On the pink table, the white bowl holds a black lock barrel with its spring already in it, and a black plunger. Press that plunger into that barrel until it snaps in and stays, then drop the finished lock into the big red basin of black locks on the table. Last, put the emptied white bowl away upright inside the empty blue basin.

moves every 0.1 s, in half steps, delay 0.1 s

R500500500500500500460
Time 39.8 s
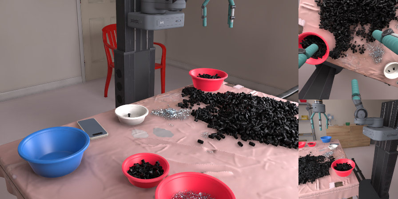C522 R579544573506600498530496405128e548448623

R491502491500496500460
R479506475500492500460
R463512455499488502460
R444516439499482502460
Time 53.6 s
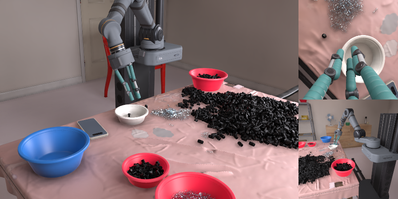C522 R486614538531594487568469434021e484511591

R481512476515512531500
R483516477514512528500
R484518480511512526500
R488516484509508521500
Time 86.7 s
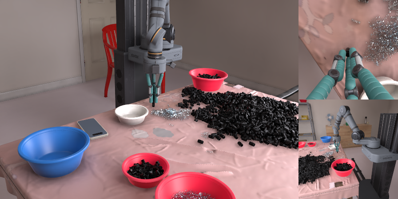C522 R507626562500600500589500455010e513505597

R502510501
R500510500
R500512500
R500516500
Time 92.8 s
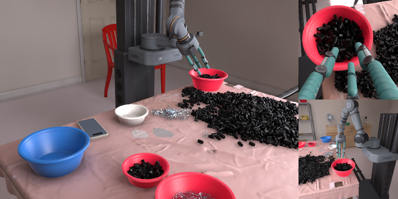C522 R567603611555580524582454465053e534496629

R435500406464512499500
R434500403463512501500
R433500405465510502500
R432500407467510503500
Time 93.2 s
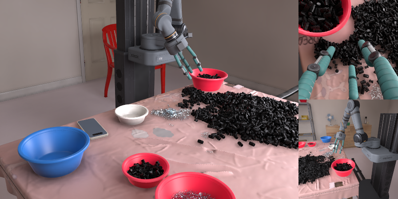C522 R553603591556583498579445472062e526496627

R429500408470510505500
R427500411476508507500
R425502412480506512500
R423504416485506515500
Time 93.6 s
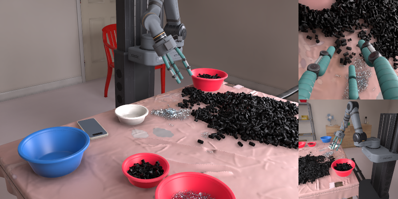C522 R539603574553583481580444477062e521498624

R419504418491506518500
R420506421496504520500
R419508423501504523500
R415510425506504526500
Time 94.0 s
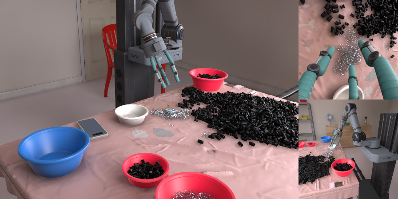C522 R522604556541588476586454478062e515501615

R414512427508502527500
R413516429510502528500
R413524429514502528500
R416530432516502529500
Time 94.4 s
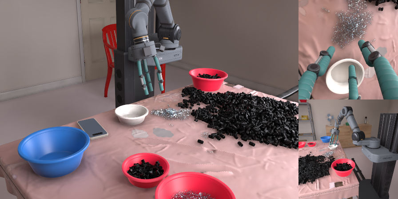C522 R501608538520597485594477473062e507509598

R421534440517500527500
R431534447516500525500
R446530460515500519500
R464524474511500513500
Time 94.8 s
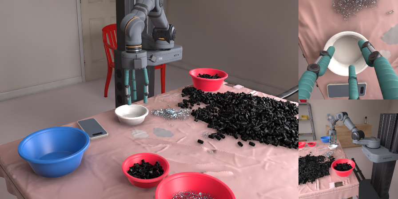C522 R486615527503600498596497472062e501522582

R482512488
hold
hold
hold
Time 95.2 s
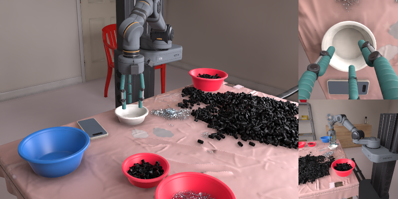C522 R483616526500600500596500472062e499525579

R501522498
R501542498
R503548499
R501538498499500502540
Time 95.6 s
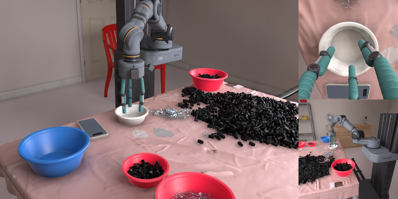C522 R483623525500600500596500472062e499528578

R500522500499500502540
R500508500500500500540
R500500500500500500540
R500500500500500500540
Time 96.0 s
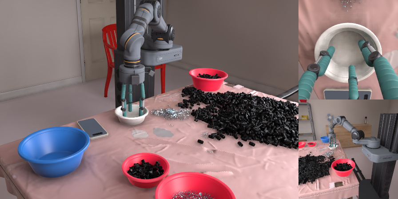C522 R484626525500600500596500472062e500529577

R500500500500500500540
R500500500500500500537
hold
hold
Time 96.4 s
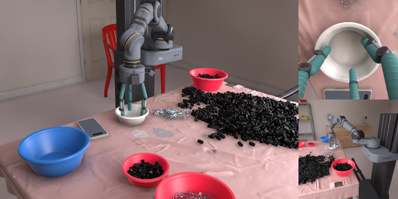C522 R484626525500600500596500472088e500529577

hold
hold
hold
hold
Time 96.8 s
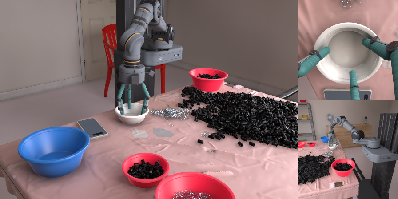C522 R484626525500600500596500472099e500529577

hold
R500482500
R502462501
R518444500
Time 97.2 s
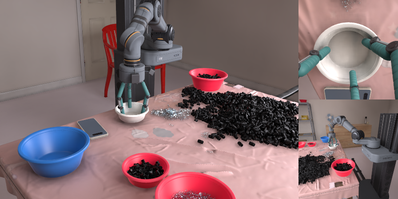C522 R484622525500600500596500472099e500527578

R539438498
R564440495
R581446498
R590454498
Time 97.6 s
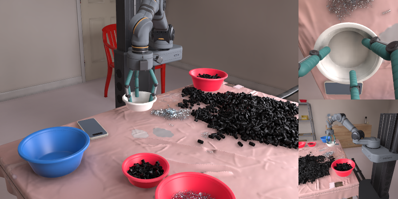C522 R496610525499600500596500472099e508521581

R590460496
R583468497
R573476498
R558482497
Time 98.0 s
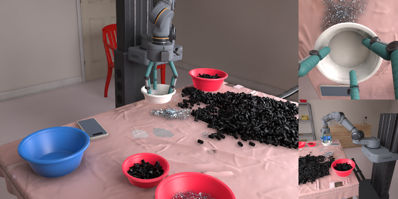C522 R514602525499600500596501472099e518519583

R542488498
R519494499
hold
hold
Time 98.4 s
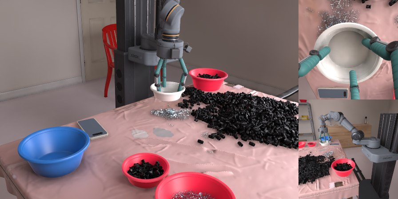C522 R520601524499600500596501472099e521519583

hold
B500498500
B500492500
B500484500
B500475500
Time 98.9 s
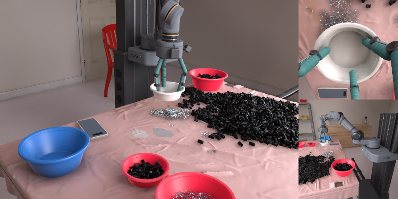C522 R518600523499600500596501472099e518519581

B500466499
B500458499
B501452500
B501447500
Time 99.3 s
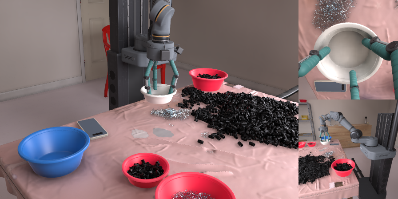C522 R506601513499600500596501472099e505519569

B500441499
B500437499
B501432499
B501431499
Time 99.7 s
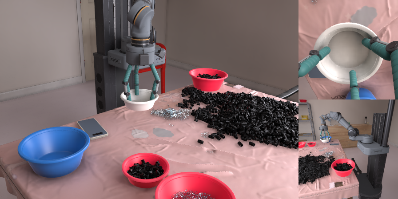C522 R486601495499600500596501471099e485519551

B500430499
B500430499
B501430500
B501433500
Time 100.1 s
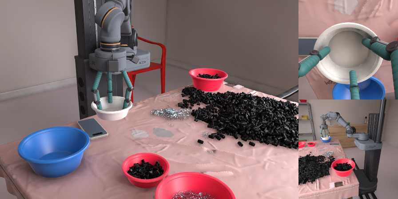C522 R463601475500600500596501471099e462519531

B501436499
B501440499
B500445499
B500451500
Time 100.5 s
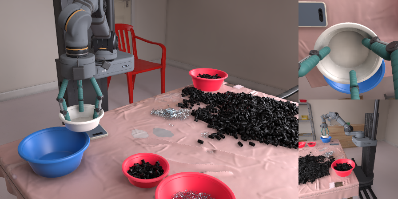C522 R442601456500600500596501471099e442519513

B501458500
B501465499
B500473499
B500482500
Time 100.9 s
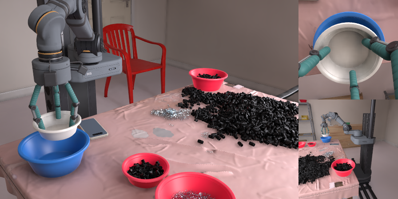C522 R429601445500600501596501471099e430519502

B501490500
hold
hold
hold
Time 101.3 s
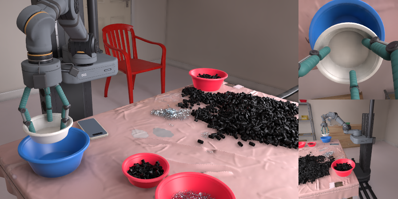C522 R426601442500600501596501471099e428519500

hold
hold
hold
hold
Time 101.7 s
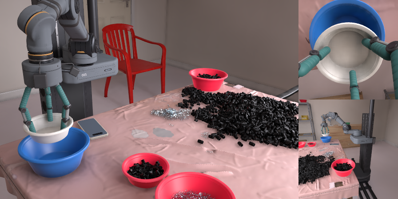C522 R426601442499600500596501471099e428519501

R504516505
R507532508
R510550512
R510562512
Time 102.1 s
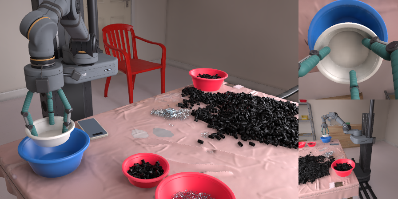C522 R427607444499600500596501471099e430520501

R507570508
R502566501
R498552499
R500540500
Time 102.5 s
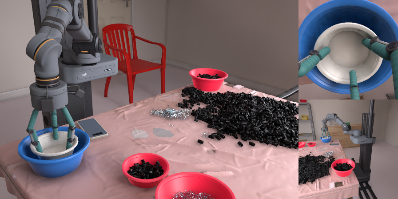C522 R428621445499600501596501471099e431524499

R502530501
R500524500
R498514499
hold
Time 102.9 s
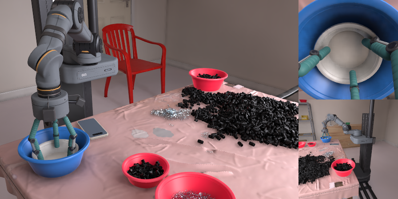C522 R428626445499600501596501471099e431527498

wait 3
R500500500500500500490
R500500500500500500490
R500500500500500500490
R500500500500500500461
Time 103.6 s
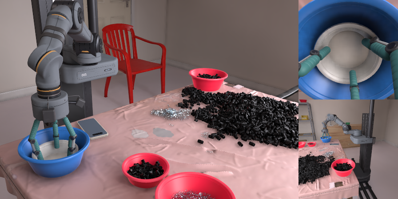C522 R428626445499600500596501471097e431527498

hold
hold
hold
hold
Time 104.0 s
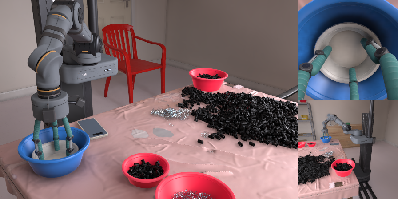C522 R428626445499600500596501471069e431527498

hold
hold
R500488500
R500470500
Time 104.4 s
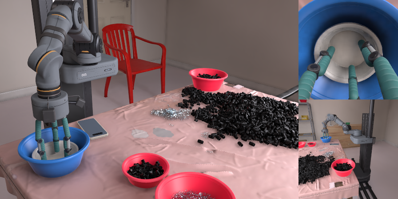C522 R428626445499600500596501471061e431526498

R500446500
R499426502
R499416506494500499528
R500418513485500499500
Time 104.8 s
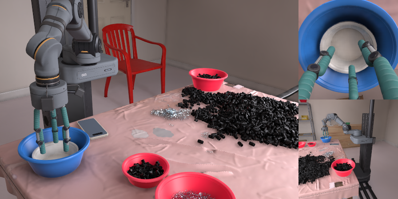C522 R428613445499600499596500471061e431518503

R500430521476500498500
R500450525470500497500
R498466529466500496500
R497468530466500496500
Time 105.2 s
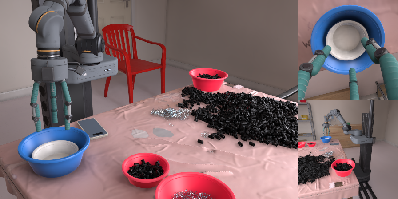C522 R428600449502598479596492472087e433504522

R497466530465500497500
R499468527467500498500
R498472526470500497500
R497476523474500498500
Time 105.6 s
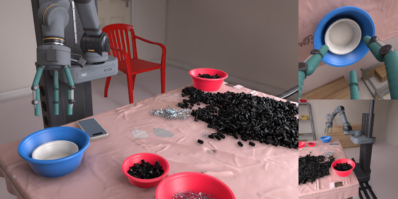C522 R428593455505589454595482475089e436496541

R495482518480500499500
R498486512485500499500
R499490511489500499500
R498492508491500500500
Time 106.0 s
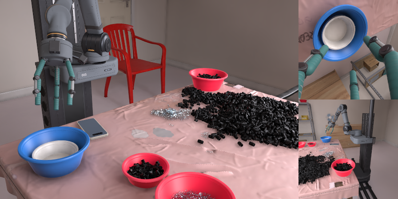C522 R427589459506581441595477478089e437494549

hold
R499500502
hold
hold
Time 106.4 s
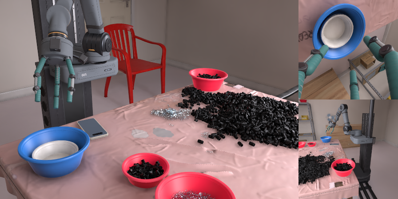C522 R427588460506579439595477479089e438494550

hold
hold
hold
hold
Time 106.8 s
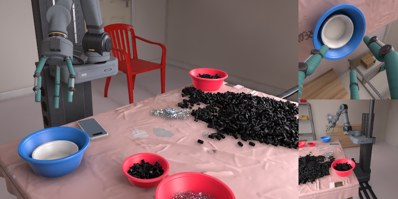C522 R427588460506579439595477479089e438494550

hold
hold
hold
hold
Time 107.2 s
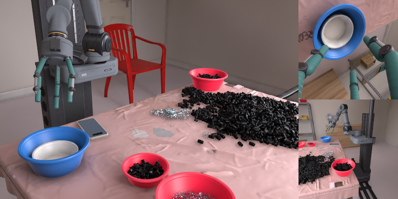C522 R427588460506579439595477479089e438494550

done
